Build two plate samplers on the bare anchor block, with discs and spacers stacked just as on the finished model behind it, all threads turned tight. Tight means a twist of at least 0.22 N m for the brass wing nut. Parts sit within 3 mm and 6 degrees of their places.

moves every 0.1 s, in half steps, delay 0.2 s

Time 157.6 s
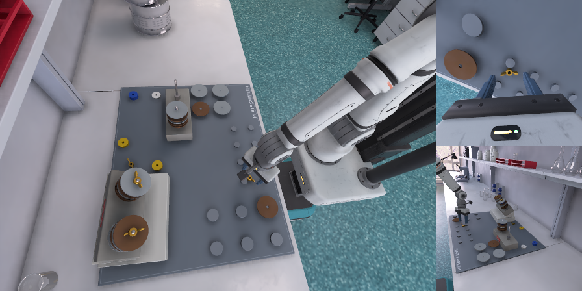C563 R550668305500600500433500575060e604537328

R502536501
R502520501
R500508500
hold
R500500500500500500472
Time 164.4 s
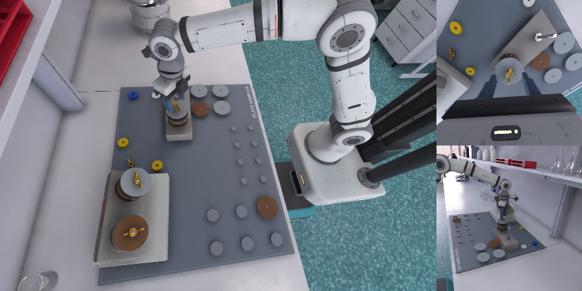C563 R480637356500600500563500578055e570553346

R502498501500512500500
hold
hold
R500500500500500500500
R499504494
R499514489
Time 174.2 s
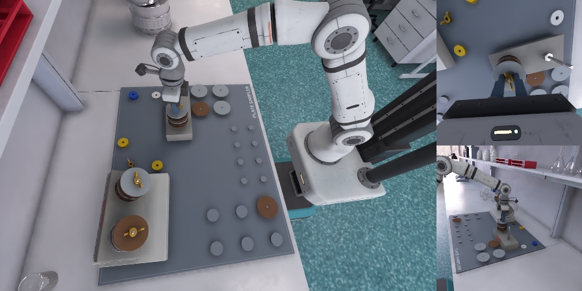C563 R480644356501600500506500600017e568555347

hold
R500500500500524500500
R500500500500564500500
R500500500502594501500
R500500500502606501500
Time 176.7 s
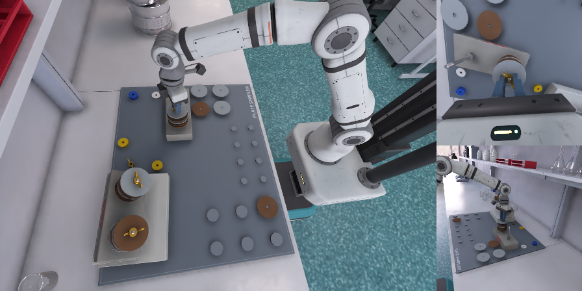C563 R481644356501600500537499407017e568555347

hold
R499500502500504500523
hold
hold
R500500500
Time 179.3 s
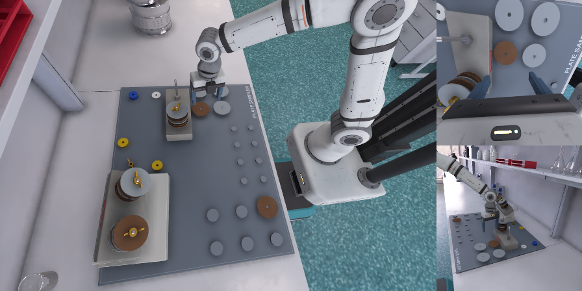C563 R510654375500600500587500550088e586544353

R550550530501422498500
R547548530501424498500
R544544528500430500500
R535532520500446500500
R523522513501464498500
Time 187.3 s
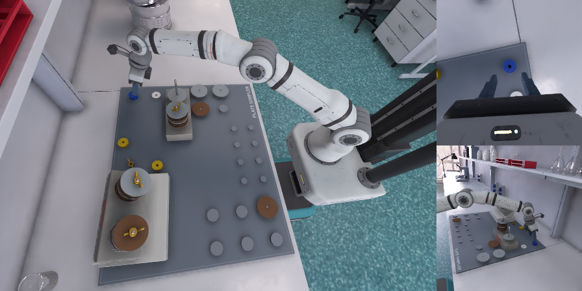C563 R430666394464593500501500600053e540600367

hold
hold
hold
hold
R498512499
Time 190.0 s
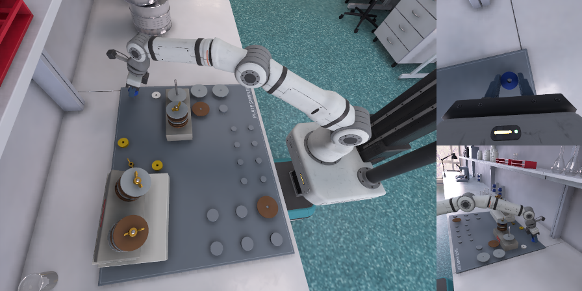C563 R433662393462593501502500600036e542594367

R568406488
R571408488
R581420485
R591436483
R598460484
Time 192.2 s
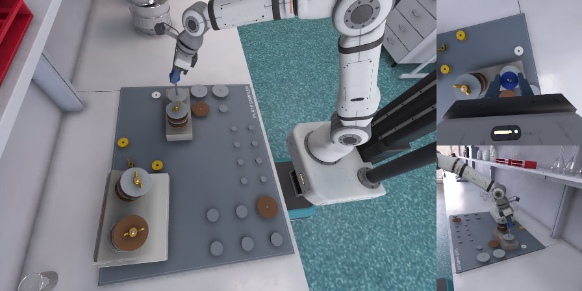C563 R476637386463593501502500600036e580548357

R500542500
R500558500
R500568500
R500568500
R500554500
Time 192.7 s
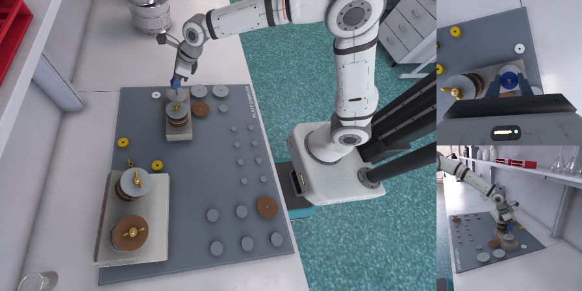C563 R476650386463593501502500600036e576551359

R500534500500500500513
R500516500
hold
hold
hold
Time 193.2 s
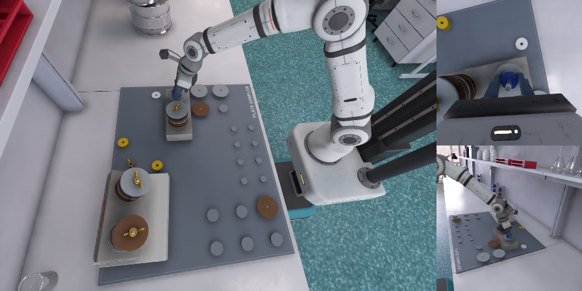C563 R476658386463593501502500600049e573554360

hold
hold
R502480501
R507462503
R528456513501498493500
R552466524501494486539
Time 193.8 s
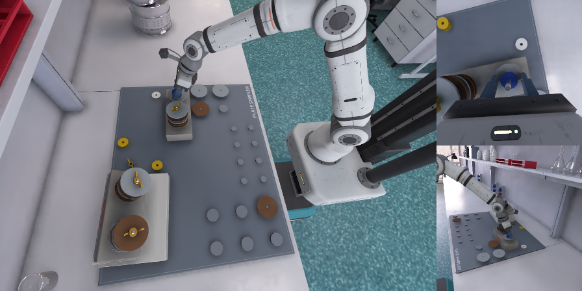C563 R477653386463593501502500600049e574552359

R575486537502494481500
R591510543503492477500
R597530545502492476500
R596544544500494477500
R593552544499494479500
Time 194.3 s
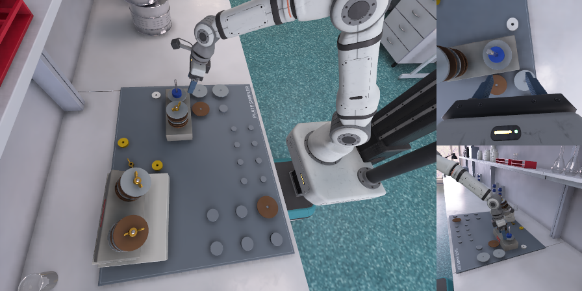C563 R495653395478598501496498600080e582548362

R591552543502494478500
R586550540502494478500
R579546535502494481500
R561534529501494486500
R542522521500496490500
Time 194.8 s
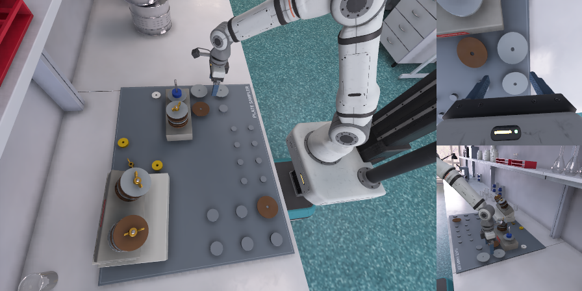C563 R518666406496600500490499599088e584549368

R521512509
hold
hold
hold
hold
hold
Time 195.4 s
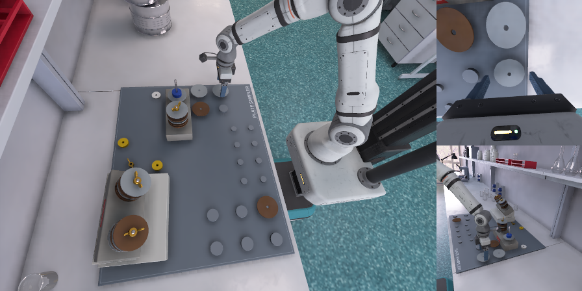C563 R523669408500600500488500599088e584549370

R500498500
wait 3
R500512500
R500526500
R500532500
R500528500
R500516500
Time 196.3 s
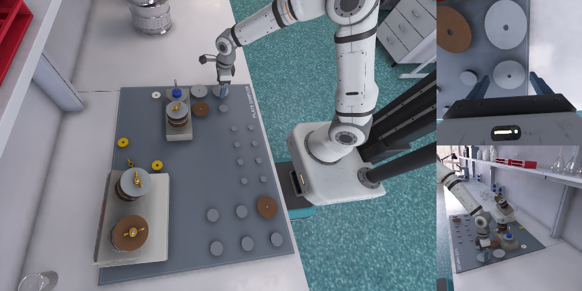C563 R523673408500600500488500599088e582551371

hold
hold
R500500500500500500475
hold
hold
hold
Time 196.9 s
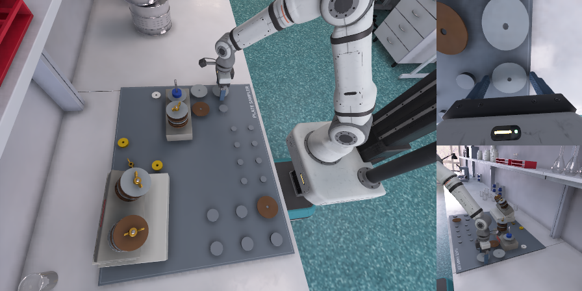C563 R523675408500600500488500599076e581552372

hold
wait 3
R498482499
R494462498
R478442490
R458434479
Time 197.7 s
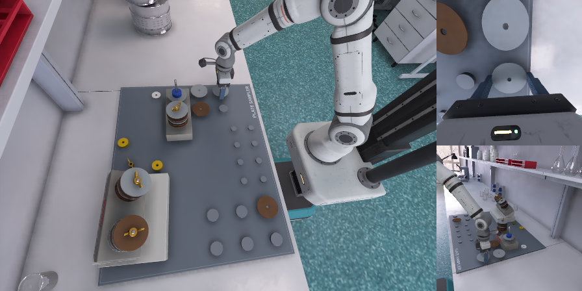C563 R523673408500600500488500599075e582551371

R441430471
R434430467
R432432466
R429432466
R429432466
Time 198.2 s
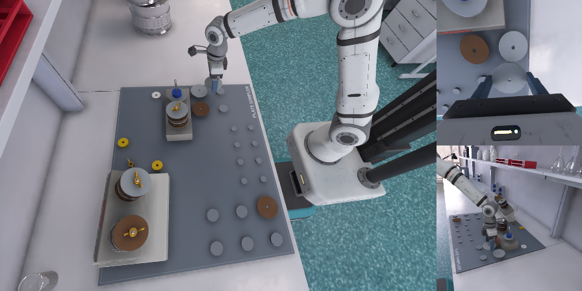C563 R508654401500600501488499599075e581549365

R429432466
R428438465
R425446463
R423468461
R426492464
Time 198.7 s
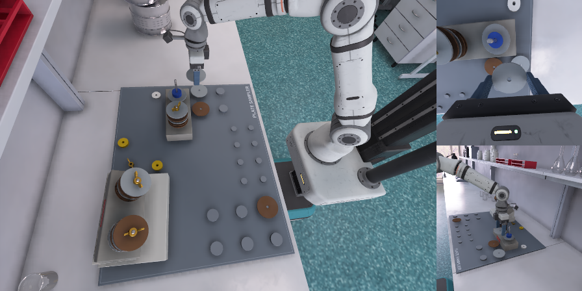C563 R492639393500600500488500599075e574553361

R442510474
R463514483
R483508492
hold
hold
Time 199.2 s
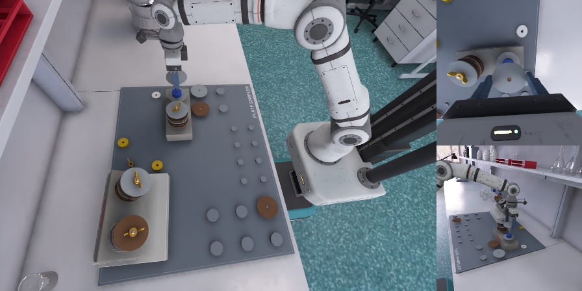C563 R477638386500600500488500599075e565560360

hold
hold
R500506500
R498512499
R498516499
R500518500
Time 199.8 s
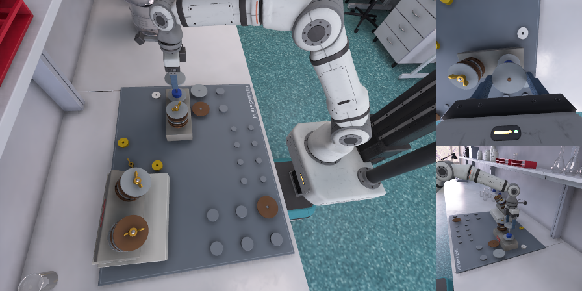C563 R477639386500600500488500599075e564560360

R502530501
R499544502
R499554502
R500554500
R500546500
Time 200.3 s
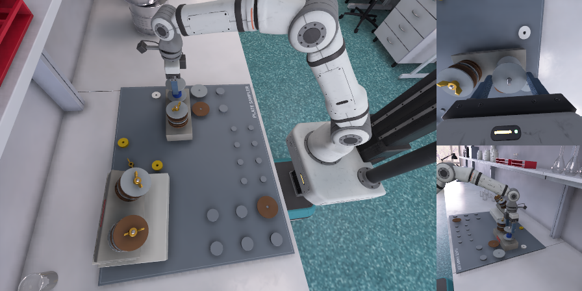C563 R477649386500600500488500599075e562563360

R500530500500500500513
R500514500
hold
hold
hold
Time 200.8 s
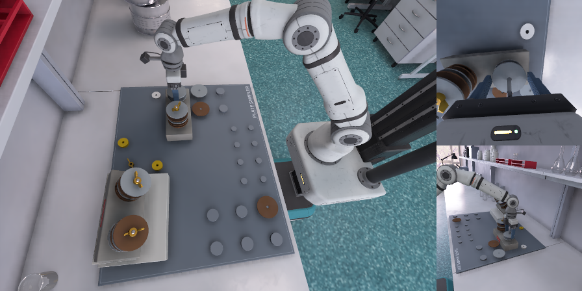C563 R476656386500600500488500599088e561564361

hold
R496484502
R489468504
R470462515
R449470526500502500466
R432492533
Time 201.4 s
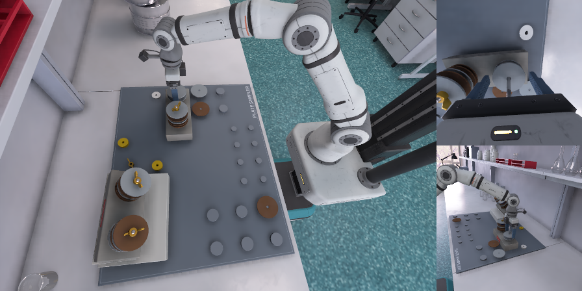C563 R474651387500600500488500599088e560565361

R431514532
R441546529
R449570526
R457580522
R463572517
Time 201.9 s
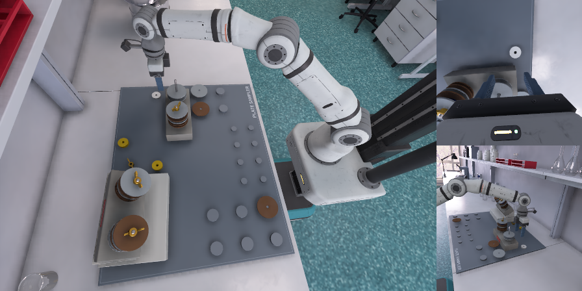C563 R458657394501600500489500599054e546587367

R474554513
R482536509
R491518505
hold
hold
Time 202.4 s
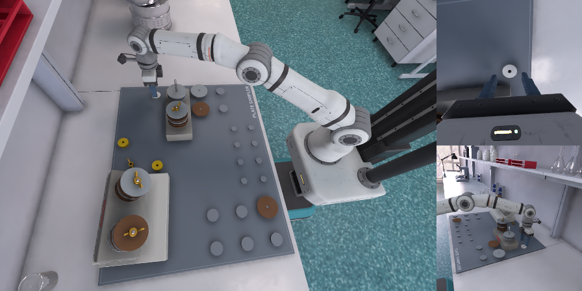C563 R452670397500600500489500599054e540602369

hold
R500514500
R500530500
R501538498
R501534498
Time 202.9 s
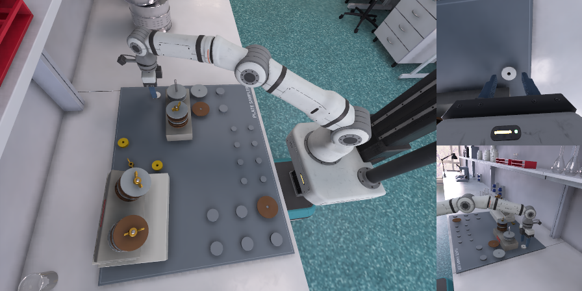C563 R452672397500600500489500599054e540603369

R503520500
hold
hold
R500500500500500500472
hold
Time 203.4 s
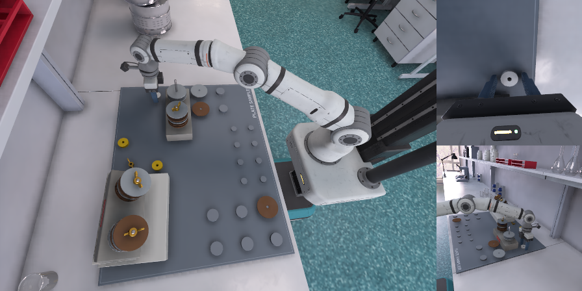C563 R452677397500600500489500599054e540604369

hold
hold
hold
hold
hold
hold
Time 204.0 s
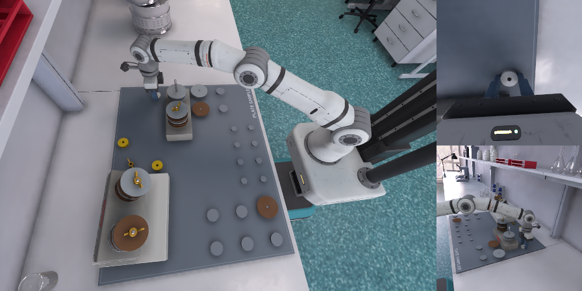C563 R452677397500600500489500599037e540604369

R500482500
R504460498
R513432493
R524416489
R531404487
R538402484
R539400483
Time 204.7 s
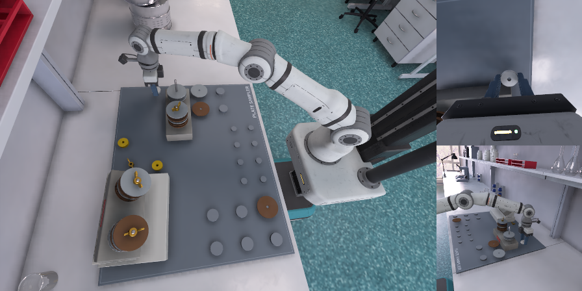C563 R455663396500600500489499599037e544590367

R538402482
R538414482
R541430481
R549460478
R558486472
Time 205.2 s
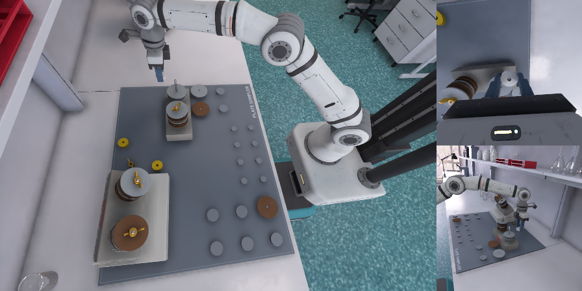C563 R465639391500600500489500599037e555572363

R554504474
R541508481
R520508491
hold
hold
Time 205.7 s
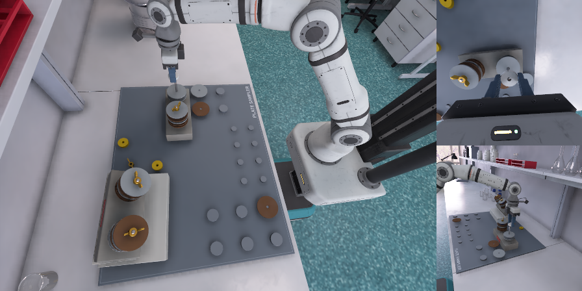C563 R477637386500600500489500599037e565560360

hold
R500506500
R499512502
R499516502
R500518500
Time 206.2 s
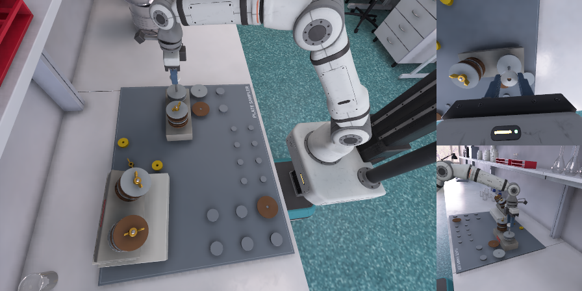C563 R477639386500600500489500599037e565560360

R501528498
R500542500500498500500
R499550502
R500552500
R500544500
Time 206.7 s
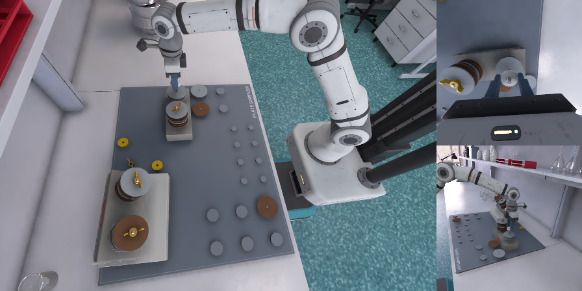C563 R477647386500600500488500599037e563562360

R500530500500500500513
R500514500
hold
hold
hold
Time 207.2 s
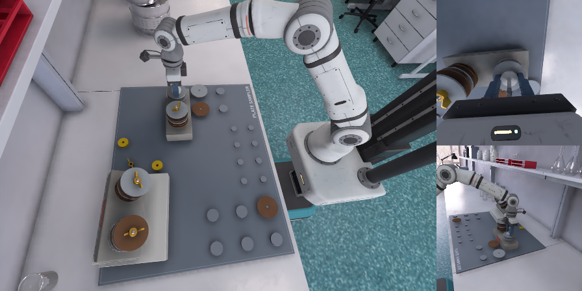C563 R477654386500600500488500599047e561564361

hold
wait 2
R505482497
R516468490
R541470474
R565486460500500500539
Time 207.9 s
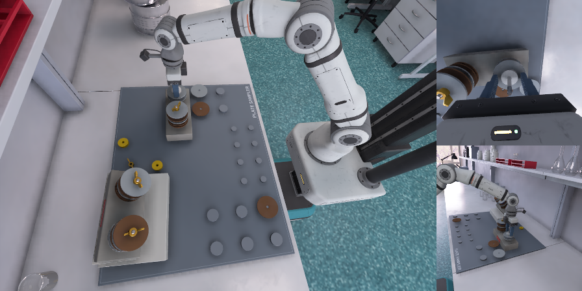C563 R478651385500600500488500599050e563562360

R584494450
R595498443
R599500441
R598500438
R594500434
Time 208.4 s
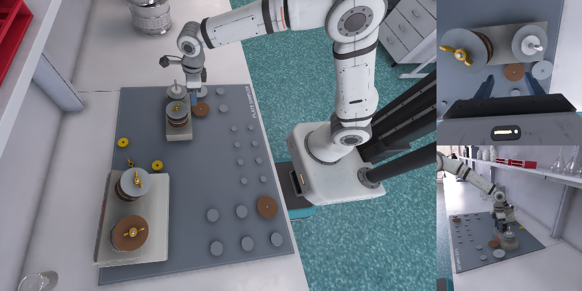C563 R502649371500600501488499599081e580547352

R590500429
R584500424
R579500417
R573500412
R570502410
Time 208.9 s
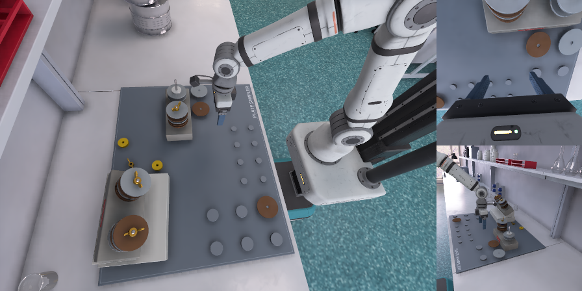C563 R522649353500600501488499599089e599538344

R567506407
R564512405
R555520403
R550526402
R547530399497500500500
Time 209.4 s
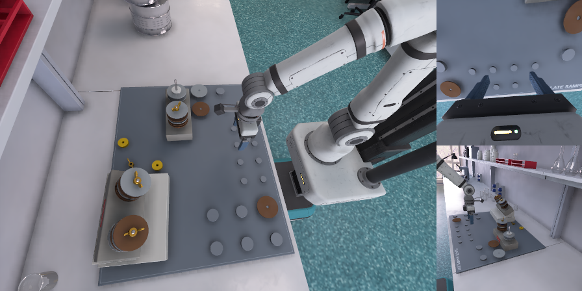C563 R540652327500600501488499599089e612534338

R546532398
R544534400
R543534399
R544534397
R546532398
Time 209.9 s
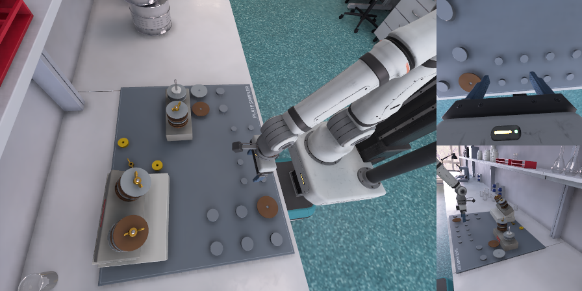C563 R551660304500600501488499599089e612535331

R543532401
R538530408
R529524429
R519516451
R510506475
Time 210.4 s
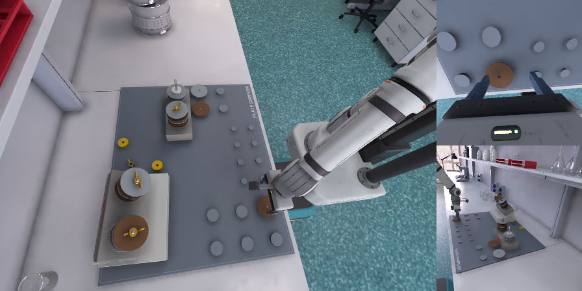C563 R562667281500600501488499599089e608537320

R503502490
R500500497498500499500
hold
hold
R500512500
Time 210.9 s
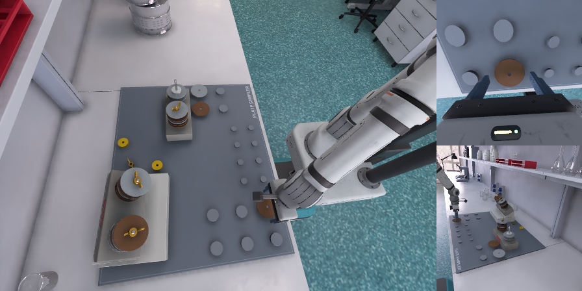C563 R563668278500600500488500599089e607537318

R499526502
R499532502
R500528500
R502516501
hold
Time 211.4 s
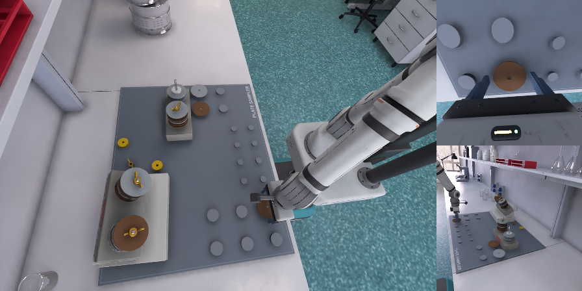C563 R563675278500600500488500599089e604539315

hold
R500500500500500500475
hold
hold
hold
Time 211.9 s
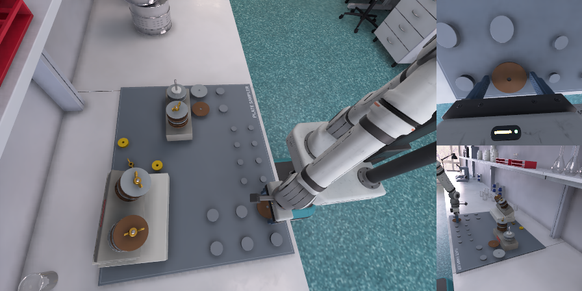C563 R563675278500600500488500599078e603540314

hold
hold
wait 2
R497480503
R490460512
R474450536
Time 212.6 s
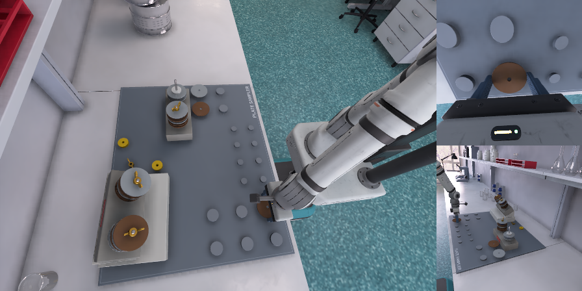C563 R563672279500600500488500599075e604539315

R457454557
R441460573
R435462581
R432464584
R431464586
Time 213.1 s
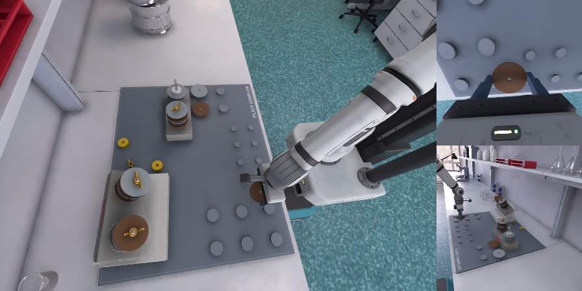C563 R552662293501600499488501599075e607536326

R433466587
R433464587
R431464586
R431464586
R431466586
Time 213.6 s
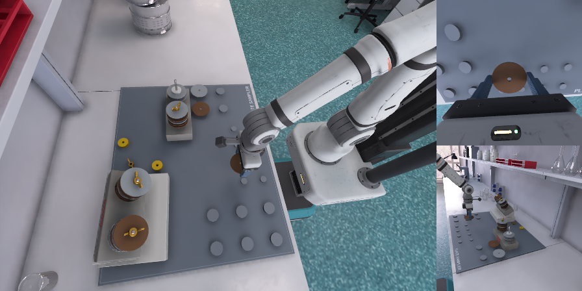C563 R532652317500600499488501599075e605536333

R431466586
R431466586
R432464584
R432464584
R432464584
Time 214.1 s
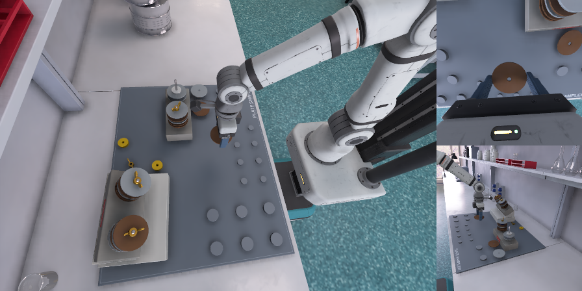C563 R516644337500600499488501599075e597538339

R434466586
R434466586
R431470586
R430480587
R429494589
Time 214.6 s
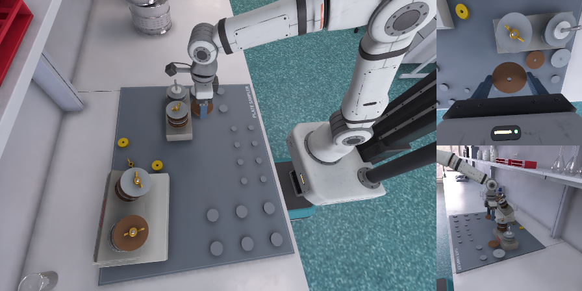C563 R499635358500600499488501599075e585544347

R430506587
R432514584
R439518576
R452516559
R469510539
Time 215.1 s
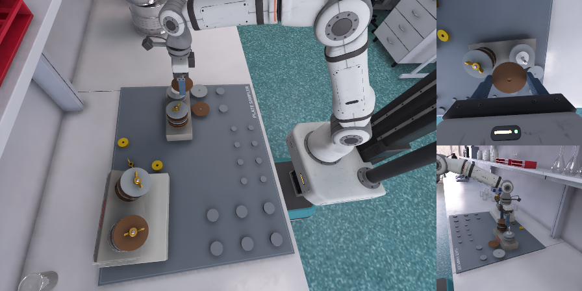C563 R481637380501600499488501599075e569556357

R484504520
R495500506502500501500
hold
hold
hold
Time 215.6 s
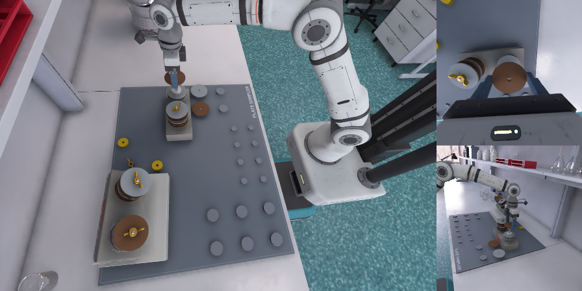C563 R477638386500600500488500599075e565560360

hold
R500508500
R500516500
R500522500
R500526500
R500540500
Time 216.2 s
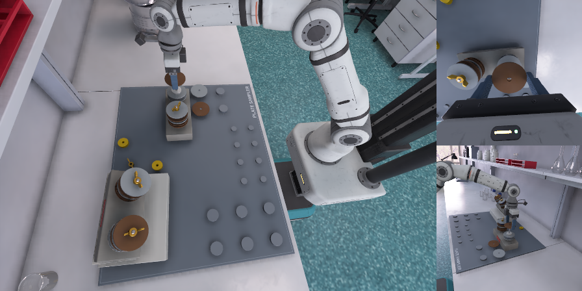C563 R477640386500600500488500599075e564561360

R500554500
R500550500
R500536500500500500513
R500518500
hold
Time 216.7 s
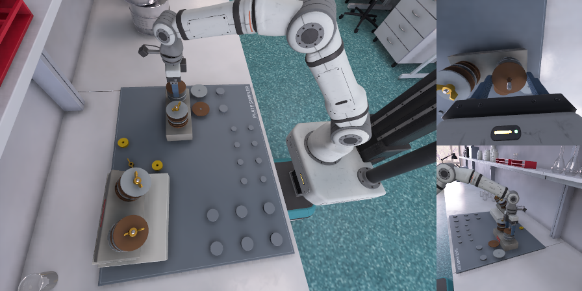C563 R477652386500600500488500599075e562563361

hold
hold
hold
hold
hold
R497482497
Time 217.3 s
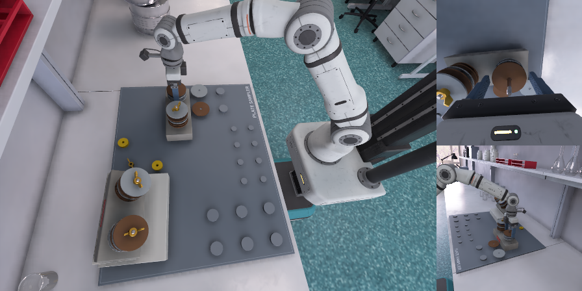C563 R477653386500600500488500599088e562563361

R492462491500498500500
R475448470500486500500
R460446450500474500466
R446446436500466500500
R443446431500464500500
